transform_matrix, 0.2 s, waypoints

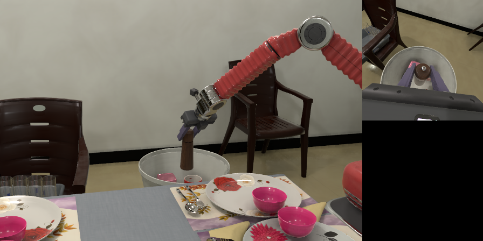R 598 -521 816, 15 -65 -74, -98 -22 0, 47. Camera 1069 1030 1378, -27 -92 -29, -96 27 3
matrix: 0.160 -0.976 0.150 0.598 -0.725 -0.220 -0.653 -0.521 0.670 -0.004 -0.742 0.816; gripper: 0.047

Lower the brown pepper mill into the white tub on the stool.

matrix: 0.162 -0.975 0.152 0.598 -0.725 -0.222 -0.652 -0.520 0.669 -0.005 -0.743 0.765; gripper: 0.037
